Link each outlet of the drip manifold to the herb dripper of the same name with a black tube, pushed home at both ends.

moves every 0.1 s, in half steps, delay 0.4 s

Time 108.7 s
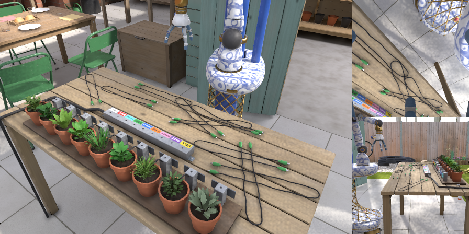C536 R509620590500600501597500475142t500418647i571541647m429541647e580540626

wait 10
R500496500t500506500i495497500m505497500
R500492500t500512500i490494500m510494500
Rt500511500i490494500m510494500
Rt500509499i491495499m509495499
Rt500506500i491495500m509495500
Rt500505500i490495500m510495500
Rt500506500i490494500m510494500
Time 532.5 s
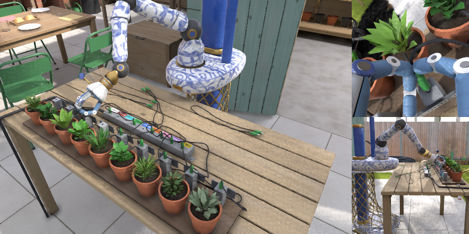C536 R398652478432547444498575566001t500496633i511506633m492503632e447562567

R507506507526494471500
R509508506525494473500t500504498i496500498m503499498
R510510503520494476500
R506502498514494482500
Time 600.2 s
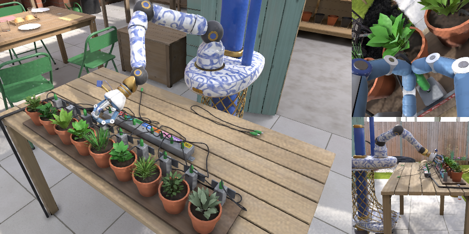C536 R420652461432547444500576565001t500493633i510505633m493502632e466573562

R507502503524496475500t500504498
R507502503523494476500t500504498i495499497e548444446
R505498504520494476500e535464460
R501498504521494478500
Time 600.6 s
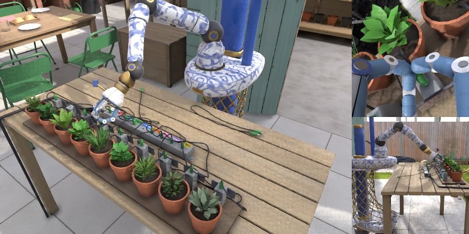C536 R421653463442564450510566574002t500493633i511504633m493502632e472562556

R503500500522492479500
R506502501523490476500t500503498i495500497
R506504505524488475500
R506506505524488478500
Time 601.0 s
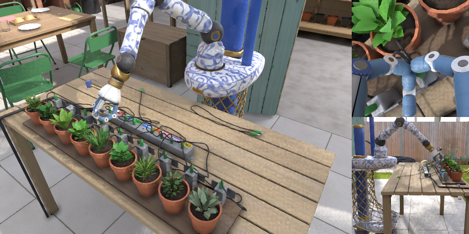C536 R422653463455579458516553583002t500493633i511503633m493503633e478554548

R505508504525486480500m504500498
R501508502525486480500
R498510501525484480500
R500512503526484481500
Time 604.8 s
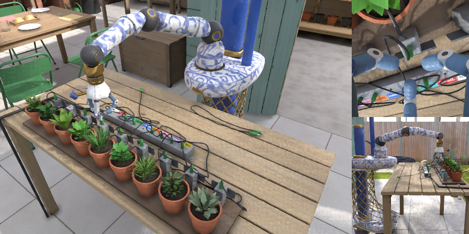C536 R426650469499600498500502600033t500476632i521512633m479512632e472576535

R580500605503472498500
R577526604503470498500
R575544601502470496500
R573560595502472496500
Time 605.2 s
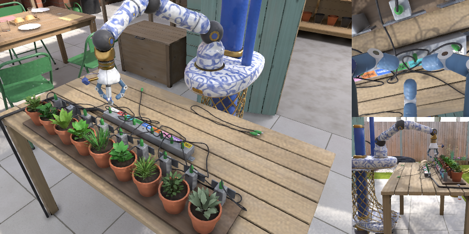C536 R437641482498600498488501599033t500476632i521512633m479512632e473561551

R567574590503474498500
R560586580502474499500
R551594567500478497500
R533576543500486497500e479528512
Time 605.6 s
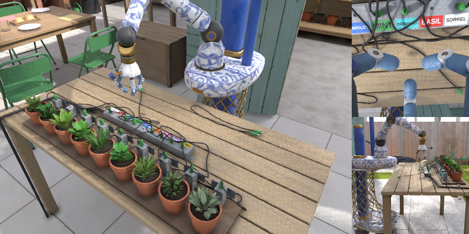C536 R456649507499600499464500593033t500476632i521512633m479512632e480548575

R517550520
R505526506
hold
hold
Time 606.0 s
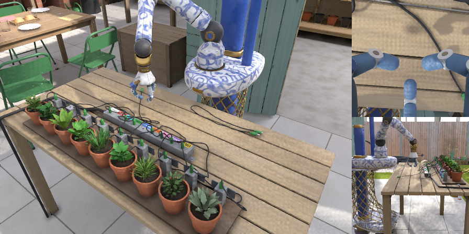C536 R467667521500600500450500587033t500476632i521512633m479512632e479551581

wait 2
B499500500
B493504500
B481509500
B470515500
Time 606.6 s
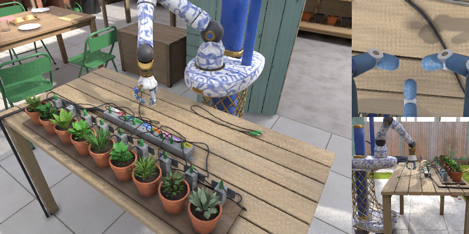C536 R468671521500600500450500586033t500476632i521512633m479512632e477552580

B464517500
B464517500
R500500500 B469515500
B480510500
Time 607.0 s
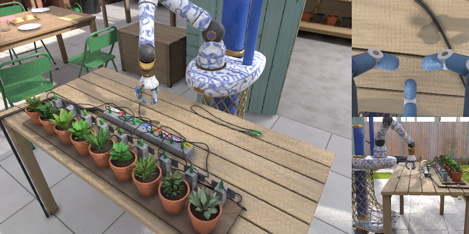C536 R471671523500600500450500586033t500476632i521512633m479512632e481552582

hold
hold
hold
hold
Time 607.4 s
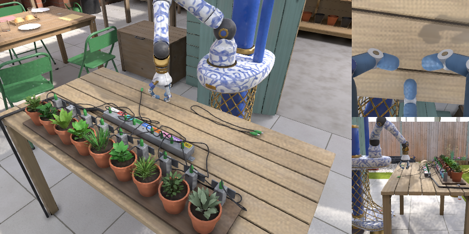C536 R487670531500600500450500586033t500476632i521512633m479512632e496552590

hold
hold
R484500512
R466500524
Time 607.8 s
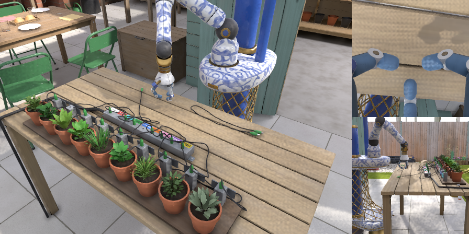C536 R488671531500600500450500586033t500476632i521512633m479512632e498552590

R442498542
R422494556
R413492565
R413494565
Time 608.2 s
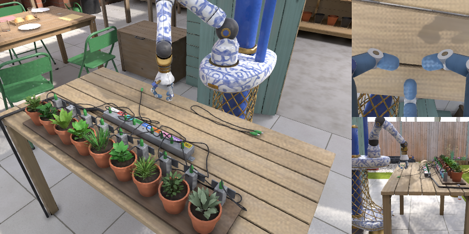C536 R486671533500600500450500586033t500476632i521512633m479512632e498553593

R412500563
R417510559
R443520541
R472522520
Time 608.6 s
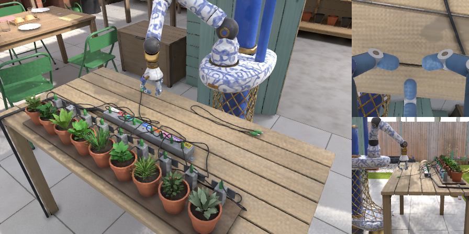C536 R469669546501600499450501586033t500476632i521512633m479512632e498557604

R492516506
hold
R500500500501500502500
hold
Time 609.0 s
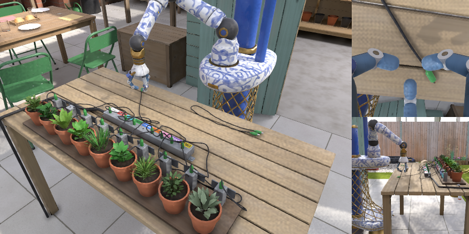C536 R455672556501600499450501586033t500476632i521512633m479512632e497562608

hold
R500500507500502500500
R502504516
R503512528500508500500e505506521
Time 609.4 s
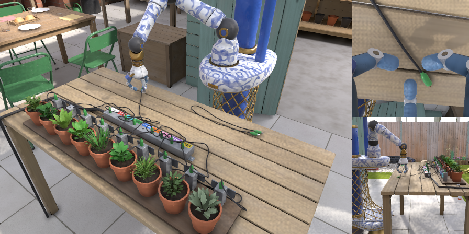C536 R454674557500600500450500586033t500476632i521512633m479512632e496563608

R502520533500512500500
R501530529500510500500
R501536519500508500500
R501530509500506500500
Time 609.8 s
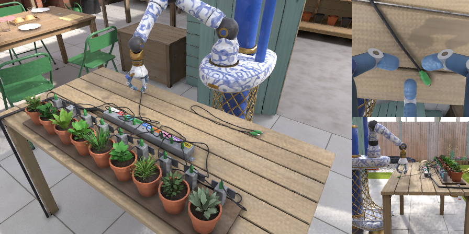C536 R454674559500600500451500587033t500476632i521512633m479512632e497563609

R501520504
hold
R500502500
hold
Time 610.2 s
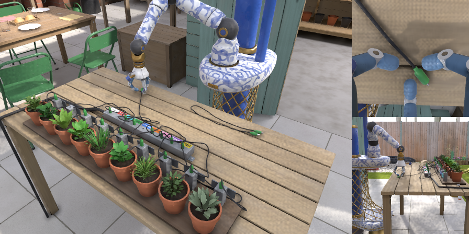C536 R455681565500600500458500591033t500476632i521512633m479512632e496567612

hold
Rt500504500i496497500m504498500
hold
Rt500504500
Rt500503500i496498500m504498500
Rt500503501i496498501
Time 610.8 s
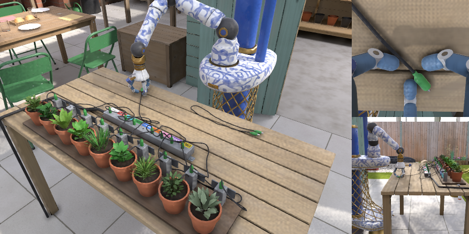C536 R455683565500600500458500591032t500476632i521512632m479512632e496568612

Rt500503501m504498501
Rt500503501i496498501m504498501
Rt500504500i496497500m504498500
Rt500504500i496497500m504497500
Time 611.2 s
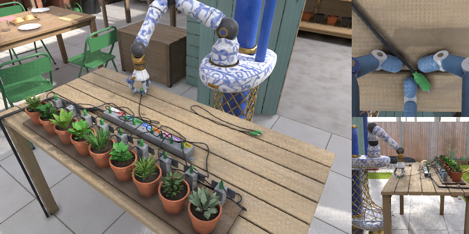C536 R455683565500600500458500591023t500480632i517509632m483510632e496568612

Rt500504500i500500499m504497500
Rt500504500i501500500m504498500
Rt500504500m504498500
Rt500504500m504498500
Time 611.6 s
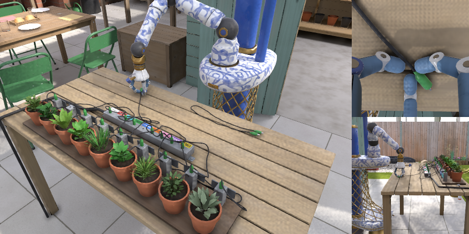C536 R455683565500600500458500591013t500485633i512507633m487507633e496568612

Rt500504500m504498500
Rt500504500m504498500
Rt500505500m505498500
Rt500505500
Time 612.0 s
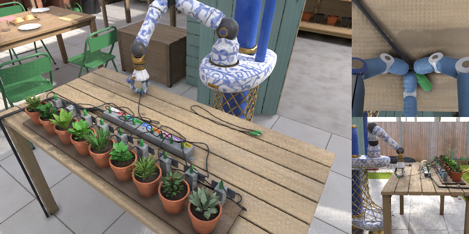C536 R455683565500600500458500591007t500490632i512507632m492504632e496568612

Rt500506499m505497499
Rt500506499m506496499
Rm504497499
Rt500504497i495497497m505496496
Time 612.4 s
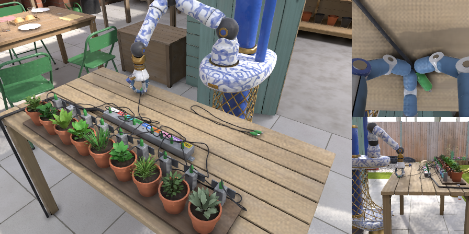C536 R455683565500600500458500591004t500492633i513507633m494504633e496567612

Rt500507495i492495495m508494493
Rt500508494i490495494m510493492
Ri491495494
R498500501
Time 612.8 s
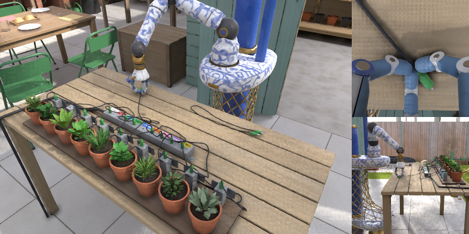C536 R455682565500600500458500591004t500494635i514508634m495505635e496567612

R498494501
R499482498
R500466497t500506496i494496496m507494494
R501458494t500505497i496498497m505495496
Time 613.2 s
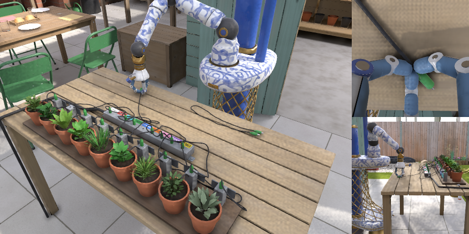C536 R455683565500600500458500591002t500494634i512507633m495505634e496567612

R501456492
R500466493
R500484497
hold
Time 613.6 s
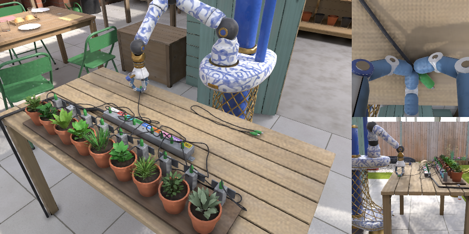C536 R455679565500600500458500591002t500494634i512507633m495505634e497565612

hold
R498480494498500501500
R494456485495504503500
R489434464487512512500
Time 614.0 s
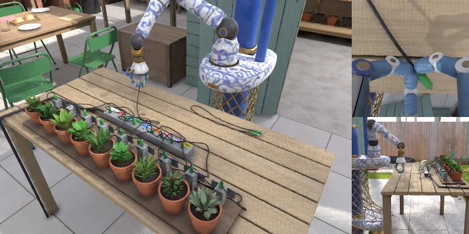C536 R455672564500600500458500591002t500495634i512507633m495504634e499561612

R481424440478520521500
R477428423472524523500t500504497i495497497
R471438412468526523500t500505496i494497496m506495494
R470450406465526523500i493496496m507495494
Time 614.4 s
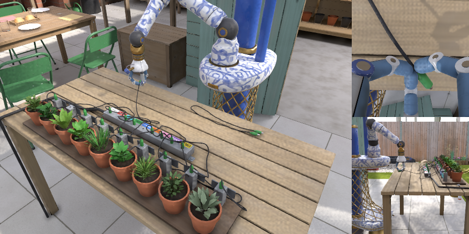C536 R454667562499600498460501591002t500495634i512507633m495504634e501558612

R468460405462526522500t500506495i493496495m508494493
R467470403461526521500i492495495m509494493
R467478406460524519500t500507495i492495494m509493492
R475488424468518513500e508468415
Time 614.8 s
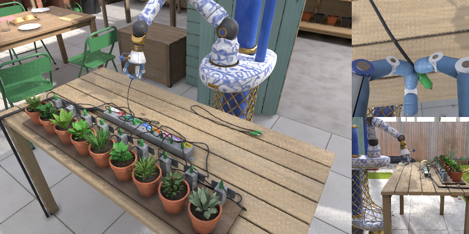C536 R448652546480596481475513596002t500495634i512507633m495504634e507549610

R485494452479510508500e506480439
R488498467483508507500e494500475
R491504467485506506500t500506496i493496495m509494493e474530519
R490500465485506506500t500505497i495497497m506495495e462556550
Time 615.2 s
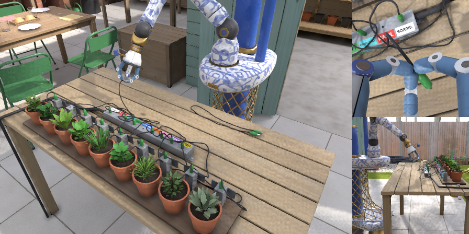C536 R440644524460583462490537592001t500495633i512507633m495504634e507543597

R483498463483508507500t500504497i496498497m505496496e453576561
R476510439473512510500i495497497m506495495e429628563
R468524415461518514500t500505496i494497496m507495494e415686556
R465546414456518514500t500506496i493496496m508494494e426716531
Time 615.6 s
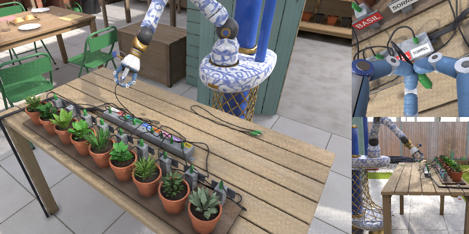C536 R437644514453575453494550586001t500495633i512507633m495504634e503546594

R471564425459514512500i493496495m509494493e451714508
R483564453474508509500i492495495e478654496
R494548482t500507495i492495494m510493492
R503526493
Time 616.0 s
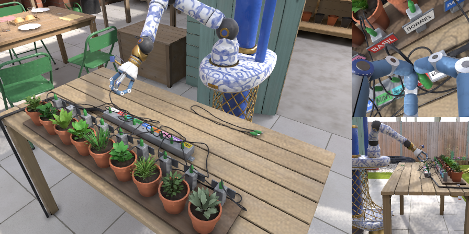C536 R431647499442559444498568574002t500495633i512507633m494504634e488580604

R500510497t500505496i494497496m507495494
Rt500504498i496498498m505496496
hold
hold
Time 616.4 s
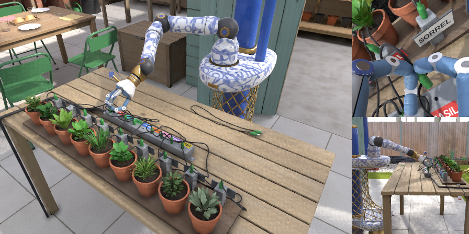C536 R427659490437547439498578563001t500495633i512507633m495504634e485601602

Rt500504497
R503500500
R505502504
R507502507
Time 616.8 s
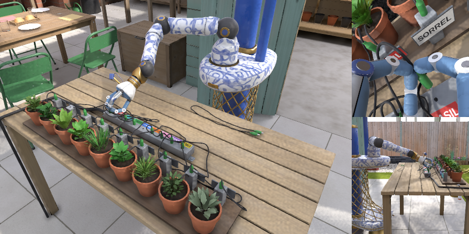C536 R427659490437547439497578563002t500495634i512507633m494504634e485602602

R509504509
R507504507
R506506505
R508506504
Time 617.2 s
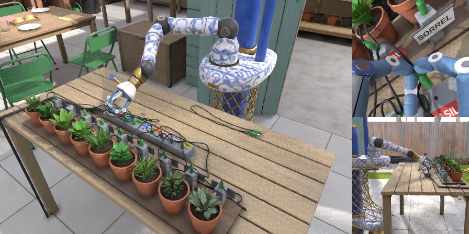C536 R428659490437547439497578563002t500495634i512507633m494504634e485602603

R508508504
R504508502
R503508500
R502508499
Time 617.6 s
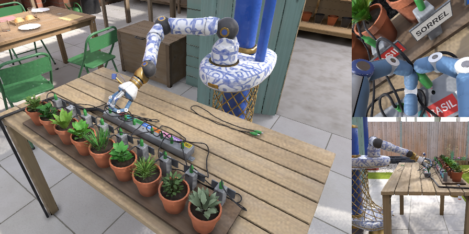C536 R429660492437547439497578563002t500495634i512507633m494504634e486603605

R500508497
R500508497
R500508497
R500508497
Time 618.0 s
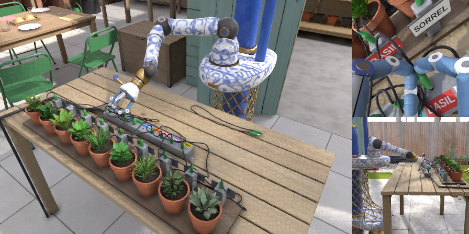C536 R431662492437547439497578563002t500495634i512507633m494504634e486605605

R500508497
R502510499i495498497m506496495
R500498500t500505497m507495495
R500496503t500506496i494498496
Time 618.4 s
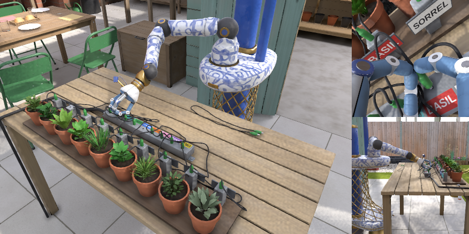C536 R431664492437547439497578563002t500495634i512507633m494504634e486606605

hold
hold
hold
hold
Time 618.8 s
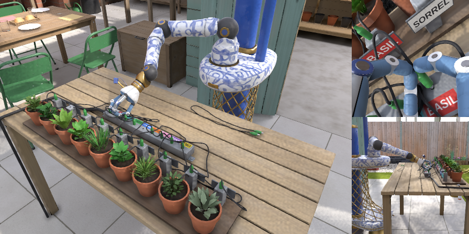C536 R431665491437547439497578563002t500494633i512506633m494504634e486607604

R501502502i493497495m508495494
Rt500506496m509494493
Rt500507495i492496494
Ri491496494m510494492
hold
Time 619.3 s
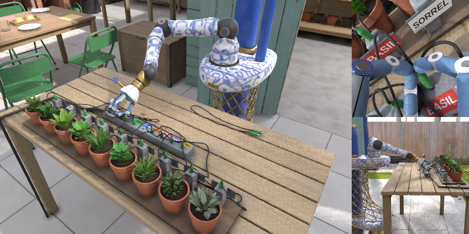C536 R431664491437547439497578563001t500495633i512506633m495504634e486606604

hold
R501504502509500489500t500506496i493497495m508495494
R502504503521500478500i494497496m507495494
R505502504526502474500t500505497i494498497m507496495
R503500505526502474500i494499497m506496495
R503500505525502473500t500505497i495500497
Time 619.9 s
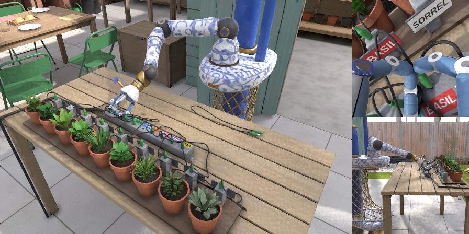C536 R431665491437547439497578563001t500495633i512506633m495504634e486606604

R502500506525502473500m506496496e515410428
R502500506526502474500
R501500504526502474500t500504497i495501498m506497496
R502502503526502474500
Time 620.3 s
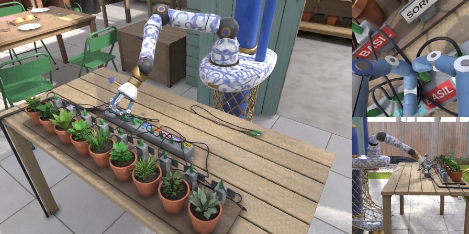C536 R432665492446567448510566575001t500494634i513504633m494503634e484585594

R504504502525502473500m506497496
R505506504526502471500
R503508505527500473500
R501510502526500474500
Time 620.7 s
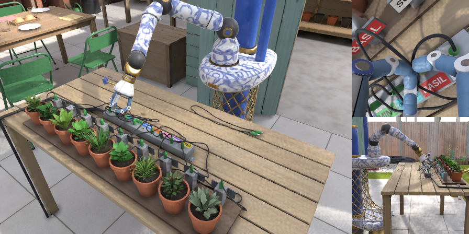C536 R432665494460584463522548585002t500494633i513504632m494503634e487570580

R500512500525502473500
R500514500527502473500t500505498
R499512498524500475500
R502504499514500485500
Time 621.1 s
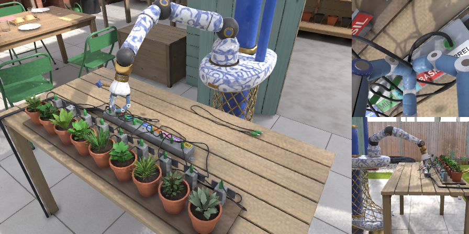C536 R433666495480596482531524592003t500494633i513504632m494502634e485577570

hold
Rm505495496
hold
Rt500503498i499500500
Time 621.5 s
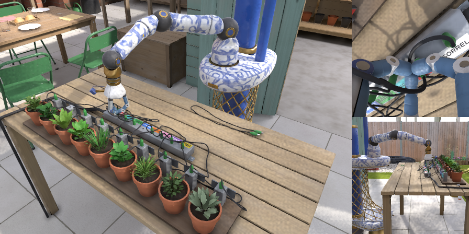C536 R434668495500600499534502594000t500495633i510505631m495505634e486586556

Rt500498498i502502500m500498497
Rt500488500i507505501m491503498
Rt500483500i511507502m485507499
Rt500483501i510507502
